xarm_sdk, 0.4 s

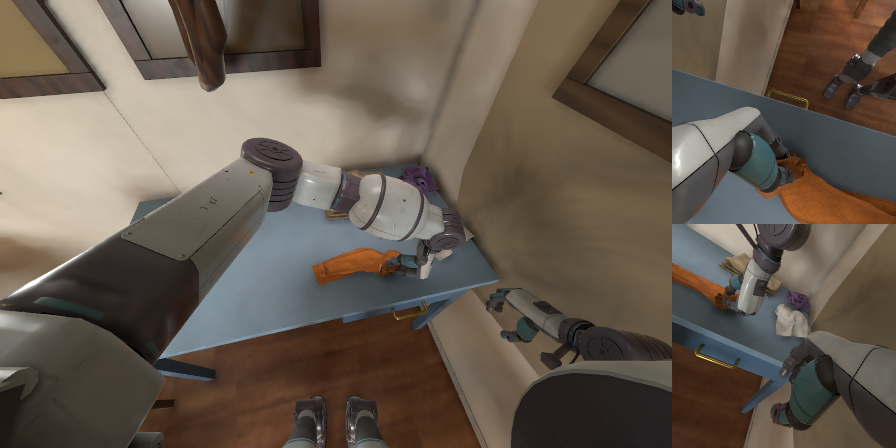R 270 -445 903, 0 1 -100, 100 3 0, 46, tips 21 25 153, 30 91 155, 6 91 155. L 460 -195 849, 33 65 -69, 31 61 73, 1, tips 21 -42 154, 30 -63 155, 6 -64 154. Base. Head 0 52. Camera 102 0 1541, 61 0 -79, 0 -100 0
right.set_servo_cartesian([269.7, -445.1, 902.6, -179.8, -0.3, 91.8])
right.set_gripper_position(328)
right.move_thumb(20.8, 24.9, 153.1)
right.move_index(30.1, 91.1, 154.7)
right.move_middle(5.7, 91.3, 154.5)
left.set_servo_cartesian([459.7, -195.0, 849.2, 133.3, 0.0, 153.0])
left.set_gripper_position(6)
left.move_thumb(20.9, -42.2, 154.3)
left.move_index(30.1, -63.1, 155.1)
left.move_middle(6.1, -63.8, 154.5)
base.move(0.0, 0.0, 0.0)
head.move(0.1, 52.1)

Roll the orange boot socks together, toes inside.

right.set_servo_cartesian([269.5, -445.3, 902.3, -179.8, -0.3, 91.8])
right.move_thumb(21.0, 25.4, 153.2)
right.move_index(30.0, 91.3, 154.8)
right.move_middle(5.6, 91.0, 154.6)
left.set_servo_cartesian([446.5, -218.6, 837.6, 135.6, 0.0, 152.9])
left.set_gripper_position(0)
left.move_thumb(23.0, -64.6, 147.3)
left.move_index(29.1, -49.9, 150.3)
left.move_middle(6.1, -58.9, 152.1)
base.move(0.1, 0.0, 0.0)
head.move(0.2, 52.1)
